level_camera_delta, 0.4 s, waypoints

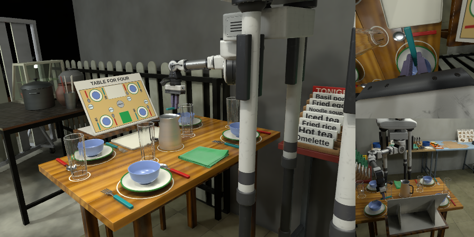R -35 350 1525, -8 99 -8, -78 -1 63, 13. Base. Camera 1216, -1 27 96, 100 5 0

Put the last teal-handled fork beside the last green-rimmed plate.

R566506580496604507487 B500500500
